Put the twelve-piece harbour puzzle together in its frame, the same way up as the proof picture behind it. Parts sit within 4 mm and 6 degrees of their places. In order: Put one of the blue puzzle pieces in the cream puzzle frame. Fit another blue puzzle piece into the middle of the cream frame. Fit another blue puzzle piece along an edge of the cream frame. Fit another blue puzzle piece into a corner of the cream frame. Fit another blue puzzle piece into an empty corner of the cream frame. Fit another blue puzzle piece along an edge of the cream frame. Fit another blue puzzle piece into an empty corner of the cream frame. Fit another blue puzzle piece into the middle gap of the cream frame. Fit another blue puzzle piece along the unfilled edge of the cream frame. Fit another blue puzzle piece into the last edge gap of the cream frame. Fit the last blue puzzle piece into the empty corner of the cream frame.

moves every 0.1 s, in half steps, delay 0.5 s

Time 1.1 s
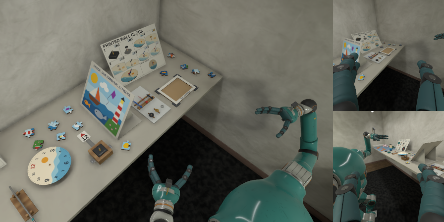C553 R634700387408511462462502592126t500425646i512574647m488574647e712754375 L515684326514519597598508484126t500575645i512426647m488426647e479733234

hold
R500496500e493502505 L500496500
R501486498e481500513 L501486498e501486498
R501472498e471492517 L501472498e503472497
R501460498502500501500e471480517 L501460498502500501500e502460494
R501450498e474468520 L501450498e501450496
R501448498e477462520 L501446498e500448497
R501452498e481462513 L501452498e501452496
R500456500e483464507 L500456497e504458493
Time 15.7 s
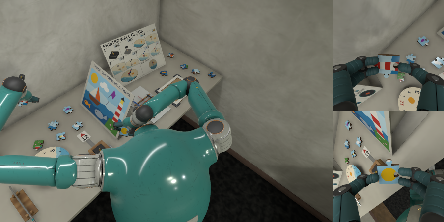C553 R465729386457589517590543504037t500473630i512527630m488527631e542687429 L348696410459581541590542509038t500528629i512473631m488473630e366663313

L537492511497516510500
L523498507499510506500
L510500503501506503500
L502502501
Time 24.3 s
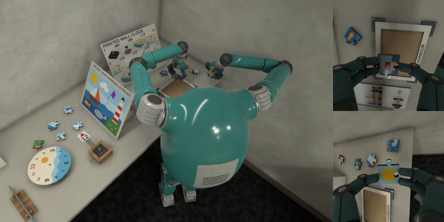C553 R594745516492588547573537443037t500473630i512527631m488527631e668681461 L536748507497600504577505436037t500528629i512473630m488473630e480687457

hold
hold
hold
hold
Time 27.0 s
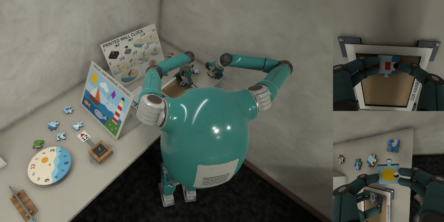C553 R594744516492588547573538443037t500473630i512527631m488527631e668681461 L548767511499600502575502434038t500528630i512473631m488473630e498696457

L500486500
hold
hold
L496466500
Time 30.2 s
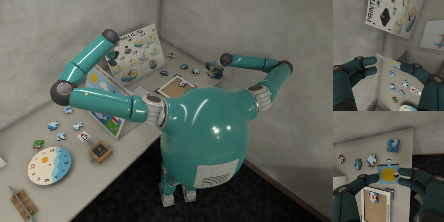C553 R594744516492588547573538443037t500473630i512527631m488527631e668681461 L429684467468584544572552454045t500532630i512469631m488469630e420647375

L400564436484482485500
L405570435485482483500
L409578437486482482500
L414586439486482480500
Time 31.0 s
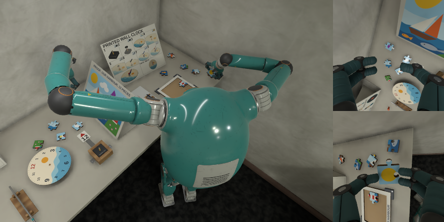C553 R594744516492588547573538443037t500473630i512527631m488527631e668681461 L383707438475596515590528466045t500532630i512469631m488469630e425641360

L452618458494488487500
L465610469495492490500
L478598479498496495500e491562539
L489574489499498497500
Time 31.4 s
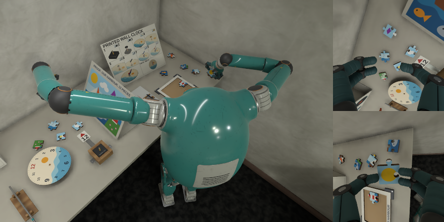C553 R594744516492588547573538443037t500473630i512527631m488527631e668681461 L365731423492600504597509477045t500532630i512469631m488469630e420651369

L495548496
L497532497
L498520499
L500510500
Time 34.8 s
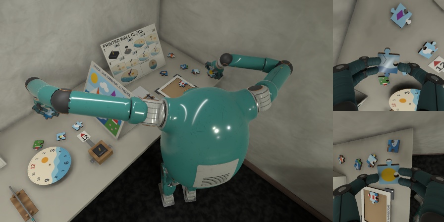C553 R594744516492588547573538443037t500473630i512527631m488527631e668681461 L358740420490599503598511481035t500527630i512478629m488473631e417659375

L561420586512536535500
L568426586510540534500
L573436588509542533500
L578442588506544534500
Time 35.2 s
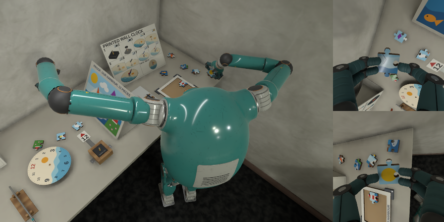C553 R594744516492588547573537443037t500473630i512527631m488527631e668681461 L367714437467593515586536465035t500527630i512478629m488473631e422645365

L585450586503548536500
L590456584502550535500
L595462582500552534500
L598468579495556536500
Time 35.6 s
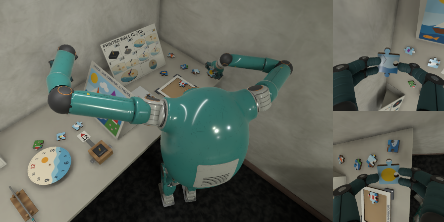C553 R594744516492588547573537443037t500473630i512527631m488527631e668681461 L379699454453583531565556448035t500527630i512478629m488473631e423643363

L604474574492558538500
L609478572489558539500e491524561
L612486565484560541500
L616492560481562544500
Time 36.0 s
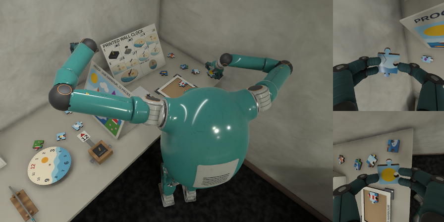C553 R594744516492588547573537443037t500473630i512527631m488527631e668681461 L400687476448567553520570432035t500527630i512478629m488473631e421647370

L618498554478564545500
L621504549476566546500
L623512543473568548500i500501500m500509496
L623518537472572551500e524506582
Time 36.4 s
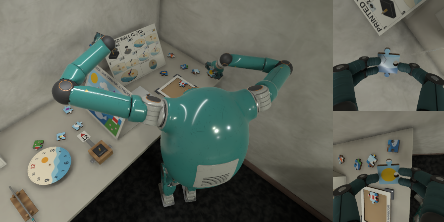C553 R594744516492588547573537443037t500473630i512527631m488527631e668681461 L421682490455559567475564427035t500527630i512478629m488473631e419652380

L620522529471574553500
L615524523472574551500
L613532518471574549500
L609536512471576549500
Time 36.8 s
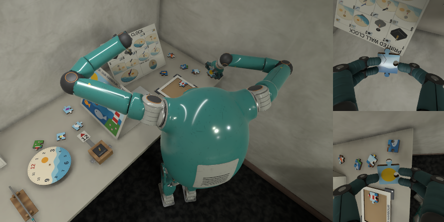C553 R594744516492588547573537443037t500473630i512527631m488527631e668681461 L447683502471559575425534444035t500527630i512478629m488473631e419657396

L604540508471576549500
L599544504471578547500
L597550499471580542500
L593556497472580540500
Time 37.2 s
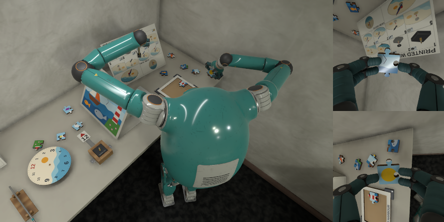C553 R594744516492588547573537443037t500473630i512527631m488527631e668681461 L474688508488568572401492491034t500527630i512479629m488473631e425658414

L590562494472582539500e564504563
L589568491471584536500e569508561
L585576490473584532500
L582582487471586530500
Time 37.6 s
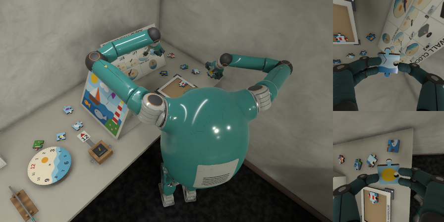C553 R594744516492588547573537443037t500473630i512527631m488527631e668681461 L497698510500581558422464550034t500527630i512479629m488473631e435658430

L577598485471584525500
L572606485472580522500
L561614485475570516500
L550618487479558511500
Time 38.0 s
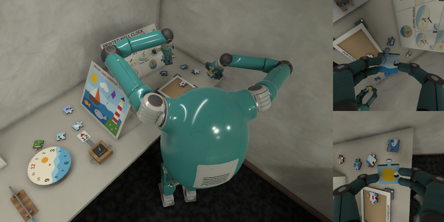C553 R594744516492588547573538443037t500473630i512527631m488527631e668681462 L519714507506594534486467593034t500527630i512479629m488473631e453661447

L536612490484542507500e560556512
L522594493492528505500
L510568497497514503500
L505550498498506499500
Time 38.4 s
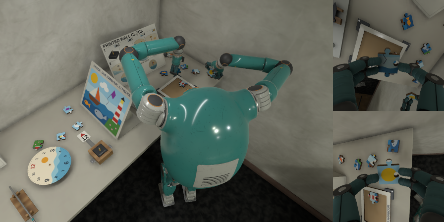C553 R594744516492588547573537443037t500473630i512527631m488527631e668681462 L535737504503599510545490589034t500527630i512479629m488473631e471672456

L502530501
L500520500
L500510500
hold
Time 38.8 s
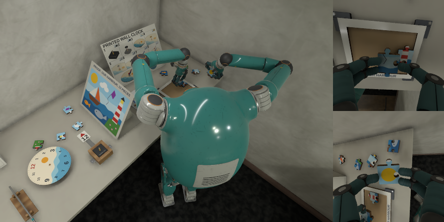C553 R594744516492588547573537443037t500473630i512527631m488527631e668681461 L540758502500600500565500576034t500527630i512479629m488473631e482683458

hold
L500502504499498504500
L503504510
L503504508499498504500
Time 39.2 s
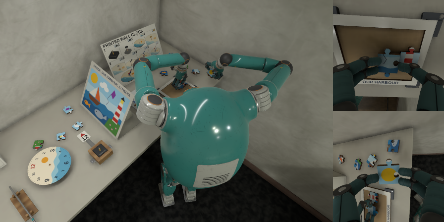C553 R594744516492588547573538443037t500473630i512527631m488527631e668681461 L540763502500600500565500576034t500527630i512479629m488473631e482686458

hold
L500502500500500500500
L501504498
L501506498
L500506500
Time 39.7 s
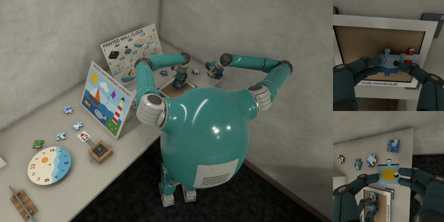C553 R594744516492588547573538443037t500473630i512527631m488527631e668681461 L541764503499600499565501576034t500527630i512479629m488473631e485687458

hold
hold
hold
L500502500
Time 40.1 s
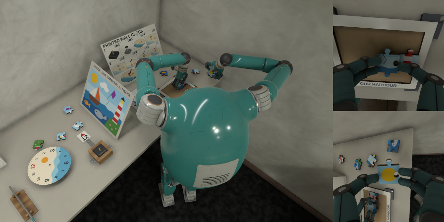C553 R594744516492588547573538443037t500473630i512527631m488527631e668681461 L541764503498600499564502577034t500527630i512479629m488473631e485687458

L500506500
hold
L500502500t500496499m500507498
Lt500499499m500502499
L500498500t500501500i500499500m500499500
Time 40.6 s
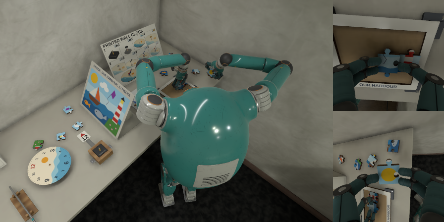C553 R594744516492588547573538443037t500473630i512527631m488527631e668681461 L541765503498600499564502577034t500527630i512479629m488473631e486687458

L500496500t500502500i500498500m500497500
L499492502t500504500i500496500m500496500
L500486500t500505500i500492501
L500482500t500503499
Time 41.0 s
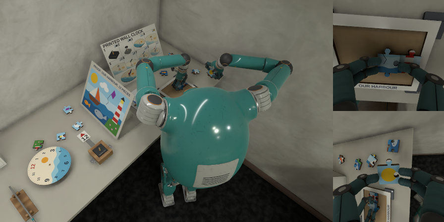C553 R594744516492588547573538443037t500473630i512527631m488527631e668681461 L541766503498600499564502577034t500527630i512479629m488473631e486688458

L500486500i500495501
Li500497501
hold
hold
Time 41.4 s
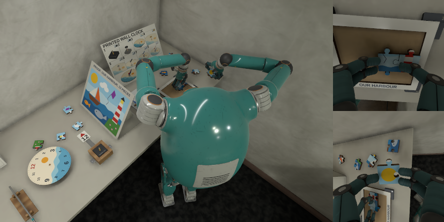C553 R594744516492588547573538443037t500473630i512527631m488527631e668681461 L541764503498600499564502577041t500531630i512475629m488470631e485687458

L498466499500498500500
L494428498503496499500
L482394495505492498500e461434500
L471380491508484497500
L459372489512476496500
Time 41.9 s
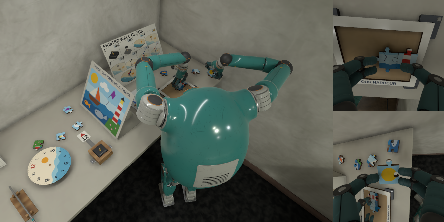C553 R594744516492588547573538443037t500473630i512527631m488527631e668681461 L541762503498600499564502577046t500532629i512470630m488469631e485686458

L450376485513470494500
L440380483516464491500
L431386480519458490500e415434452
L422392474521452489500e413436441
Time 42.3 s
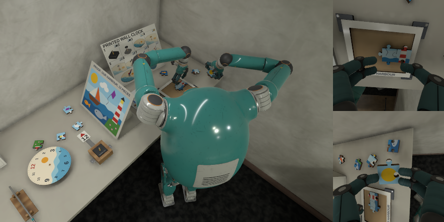C553 R594744516492588547573538443037t500473630i512527631m488527631e668681461 L538745502499600502561499580046t500532629i512470631m488469631e477674458

L416396472522446487500e414444433
L409406469523442485500e416454423
L406412466524440483500e420460413
L400414464524436481500
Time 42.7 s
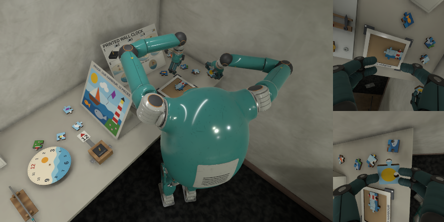C553 R594744516492588547573538443037t500473630i512527631m488527631e668681461 L529721500502599513543488590046t500532629i512470631m488469631e464663453

L395426460522432481500
L392434458523428479500
L387442459522426476500
L383454459519426477500
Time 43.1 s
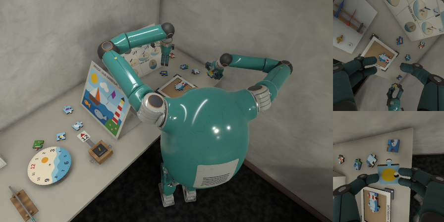C553 R594745516492588547573537443037t500473630i512527631m488527631e668682461 L510699494503595531503469595046t500532629i512470631m488469631e445651438

L379466458518424477500
L377482459513426477500
L374494460510428478500
L373510464506430479500
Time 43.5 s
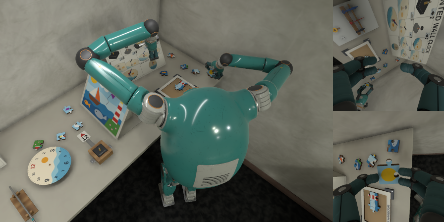C553 R594744516492588547573538443037t500473630i512527631m488527631e668681461 L488681486496587548453456576046t500532629i512470631m488469631e430645416

L374522466500436478500
L377536468495442479500
L379546468493446480500
L384556468490452481500
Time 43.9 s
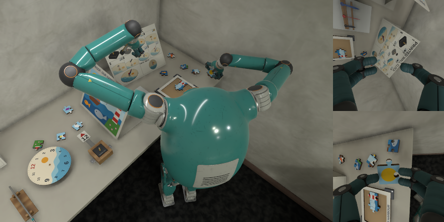C553 R594744516492588547573538443037t500473630i512527631m488527631e668681461 L457673475480582553411462525046t500532629i512470631m488469631e421645387

L386564467488458480500
L390572468486462480500
L394578468486466480500
L401586468486470482500
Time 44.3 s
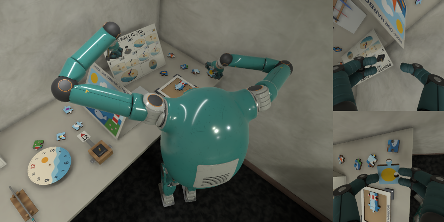C553 R594744516492588547573538443037t500473630i512527631m488527631e668681461 L433678468471586543404475486046t500532629i512470631m488469631e421646377

L407592469486472482500
L413598469486476482500
L419604471488480482500
L427610472489482483500e494526543
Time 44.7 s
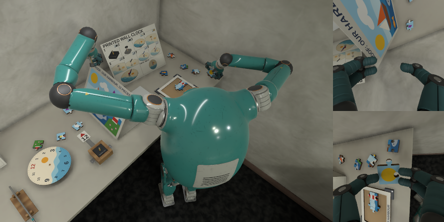C553 R594744516492588547573538443037t500473630i512527631m488527631e668681461 L408692460474593526411487456046t500532629i512470631m488469631e421647371

L435616473491484484500
L444618478492488486500
L457630479491492490500
L468612488496494494500
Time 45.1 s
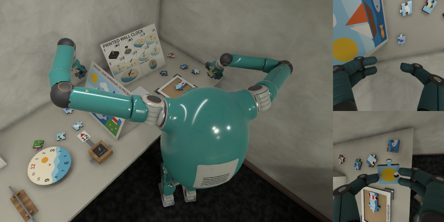C553 R594744516492588547573538443037t500473630i512527631m488527631e668681461 L386715452486599509422495438046t500532629i512470631m488469631e419652377

L480594490499496497500
L490568494501498498500e501536526
L496546499500498500500
L499530502
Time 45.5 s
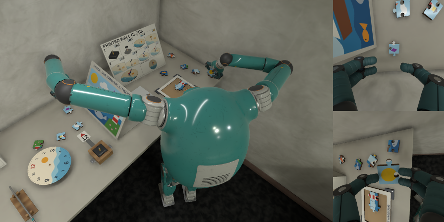C553 R594745516492588547573537443037t500473630i512527631m488527631e668681461 L374737446497600502428499431046t500532629i512470631m488469631e417659386

L498516499
L500510500
hold
hold
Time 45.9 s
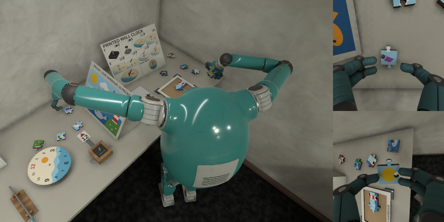C553 R594745516492588547573537443037t500473630i512527631m488527631e668682461 L369759444500600500430500428046t500532629i512470631m488469631e417673396

hold
L497510501501500498500
L494520504503498497500
L497522503
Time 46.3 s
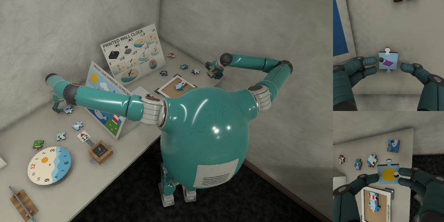C553 R594744516492588547573538443037t500473630i512527631m488527631e668681461 L369763444500600500431500428046t500532629i512470631m488469631e418674396

L499516502501500498500t500494500i500504500m500504500
L500510500t500493500i500505500m500505500
L500506500i500505500m500505500
Lt500499500i500501500m500502500
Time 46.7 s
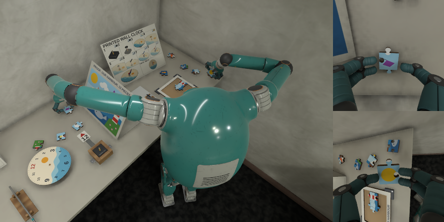C553 R594744516492588547573538443037t500473630i512527631m488527631e668681461 L368765444501600501431501428046t500532629i512470631m488469631e418676397

Lt500500499i500501499
L500500500t500498499i500502499m500502499
L500498500
L498486499t500497499i500503499m500502499
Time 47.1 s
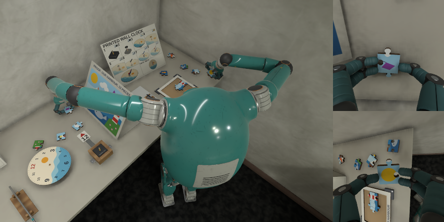C553 R594744516492588547573538443037t500473630i512527631m488527631e668681461 L368767445502600501431502428038t500527630i512473631m488473631e418679399

L500478500m500503499
L500484500t500496498i500504499
L500494500t500495498m500504499
Li500505499
hold
L500494500
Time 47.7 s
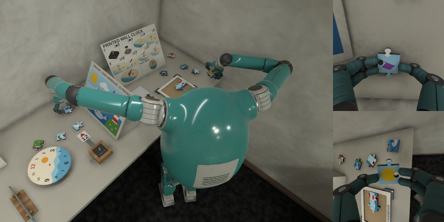C553 R594744516492588547573538443037t500473630i512527631m488527631e668681461 L368765445502600501431502428038t500528629i512473630m488473630e418677398

L500462500
L503424503501500503500
L508392507503502503500
L515374510502504505500
L524366516503506508500
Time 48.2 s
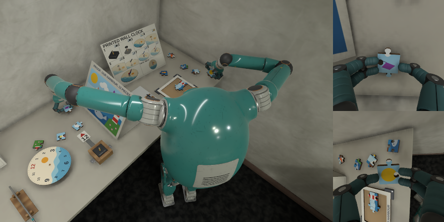C553 R594744516492588547573538443037t500473630i512527631m488527631e668681461 L368764445502600501431502428038t500528629i512473631m488473630e418676397

L532368523506508511500
L542374531508510514500
L552378537509512516500
L563386543512514520500
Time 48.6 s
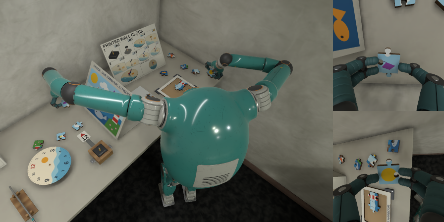C553 R594744516492588547573538443037t500473630i512527631m488527631e668681461 L369746446500600503430502428037t500528629i512473631m488473630e417664390

L572396547514516520500
L583408551515520521500
L592418557517524522500
L602432558519526522500
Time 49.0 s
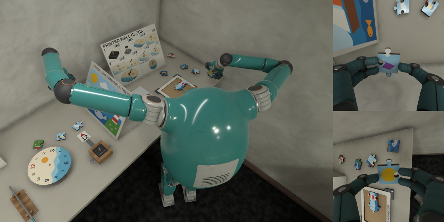C553 R594744516492588547573538443037t500473630i512527631m488527631e668681461 L376721450492599507427499432037t500528629i512473631m488473630e418655383

L610446560518528520500e505488515
L614458559518530515500
L619468559517530513500
L620480555513532511500
